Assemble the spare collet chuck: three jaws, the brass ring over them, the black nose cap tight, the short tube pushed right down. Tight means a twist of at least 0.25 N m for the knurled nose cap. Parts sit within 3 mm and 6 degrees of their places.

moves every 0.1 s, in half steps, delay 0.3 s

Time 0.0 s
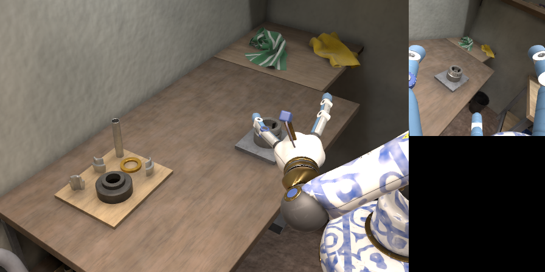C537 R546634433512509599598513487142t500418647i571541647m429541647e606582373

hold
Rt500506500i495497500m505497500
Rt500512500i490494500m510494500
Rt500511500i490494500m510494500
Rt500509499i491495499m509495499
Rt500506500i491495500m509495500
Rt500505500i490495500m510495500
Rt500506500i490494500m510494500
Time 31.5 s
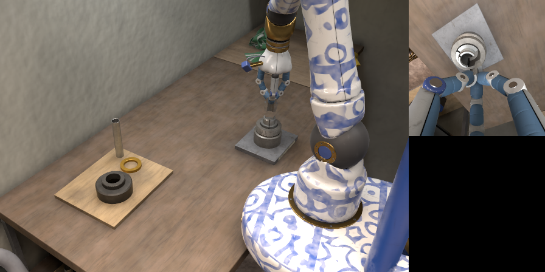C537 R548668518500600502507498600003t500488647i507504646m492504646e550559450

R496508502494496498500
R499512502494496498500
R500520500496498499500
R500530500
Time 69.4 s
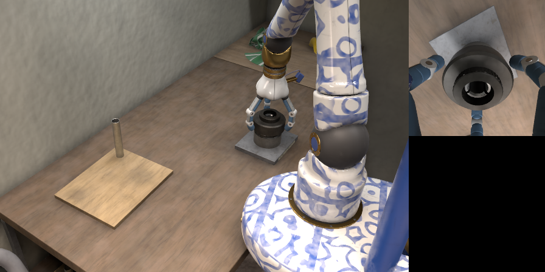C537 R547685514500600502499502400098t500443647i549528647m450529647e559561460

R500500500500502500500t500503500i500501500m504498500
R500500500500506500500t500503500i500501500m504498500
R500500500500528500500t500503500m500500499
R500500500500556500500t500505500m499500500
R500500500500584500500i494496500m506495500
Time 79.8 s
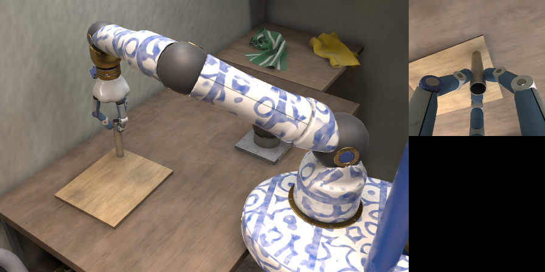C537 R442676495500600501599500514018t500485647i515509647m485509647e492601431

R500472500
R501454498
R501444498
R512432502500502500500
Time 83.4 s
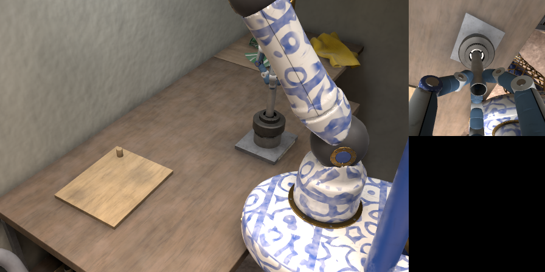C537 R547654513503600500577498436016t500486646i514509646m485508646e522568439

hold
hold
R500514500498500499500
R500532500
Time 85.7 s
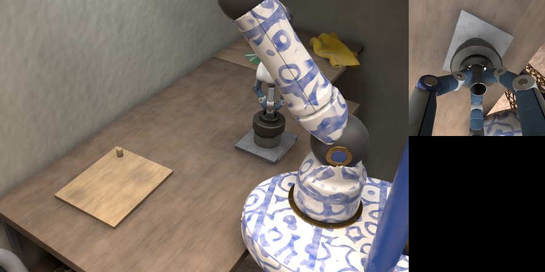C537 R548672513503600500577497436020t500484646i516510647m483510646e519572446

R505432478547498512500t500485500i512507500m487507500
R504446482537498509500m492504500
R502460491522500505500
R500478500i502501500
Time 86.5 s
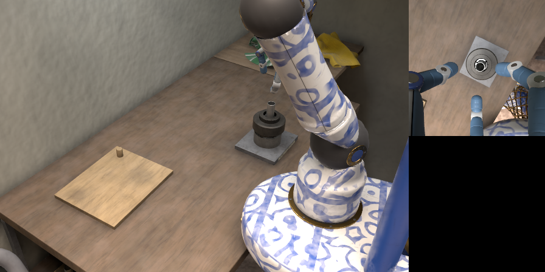C537 R548648510495593536576527441059t500462646i532519647m467519646e526565413

hold
hold
hold
hold
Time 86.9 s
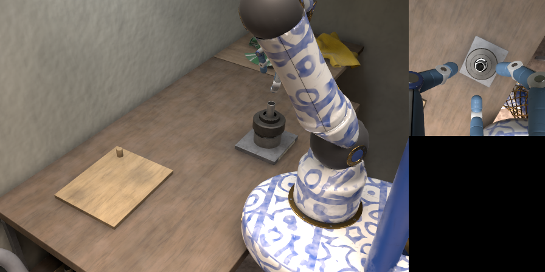C537 R548648510495593536576527441059t500462646i532519647m467519646e526565414

hold
hold
hold
hold
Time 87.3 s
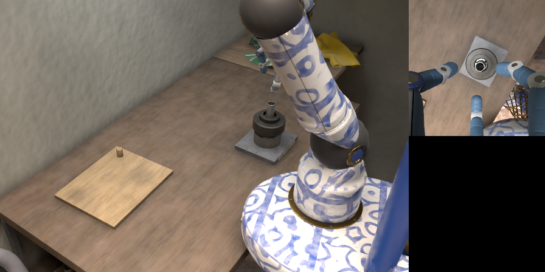C537 R548648510495593536576527441059t500462646i532519647m467519646e526565414

done
